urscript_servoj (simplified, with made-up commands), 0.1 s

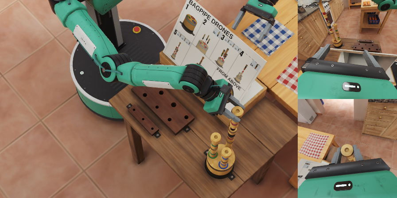R joints 90 10 -34 45 -132 76 -5, 914 -150 462, 69 33 -65, 43 -90 0, 37. L joints 62 32 -27 86 101 -81 126, 692 154 380, 18 -89 -42, -96 -8 -25, 110. Torso joints 566. Camera 1273 -771 1952, -36 27 -89, 68 74 -5
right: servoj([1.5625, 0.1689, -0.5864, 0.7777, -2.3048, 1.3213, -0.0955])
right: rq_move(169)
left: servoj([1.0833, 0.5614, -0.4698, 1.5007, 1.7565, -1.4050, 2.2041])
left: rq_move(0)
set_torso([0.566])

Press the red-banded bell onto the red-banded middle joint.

right: servoj([1.5601, 0.1709, -0.5865, 0.7845, -2.3048, 1.3236, -0.0925])
right: rq_move(191)
